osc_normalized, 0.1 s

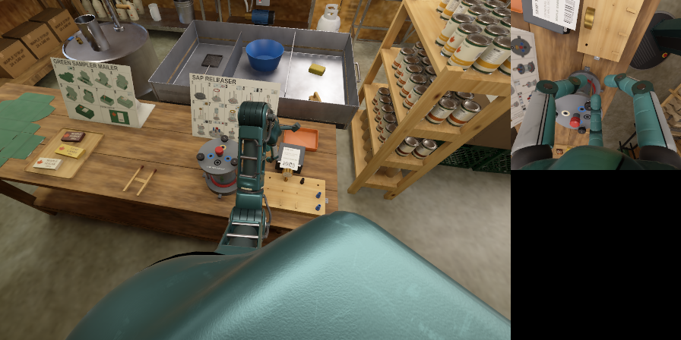R 360 -388 261, -1 -1 -100, -31 95 -1, 32, tips 0 -25 153, 21 12 152, -21 12 152. Base. Head -46 57. Camera 79 -50 840, 37 -39 -84, -72 -69 0

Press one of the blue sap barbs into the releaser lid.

[0.000, 0.000, 0.000, 0.000, 0.000, 0.000, 0.57, 0.000, 0.000, 0.000, 0.000, 0.000, 0.000, 0.000, 0.000, 0.000, 0.000, 0.000, -0.084, 0.000, 0.000]
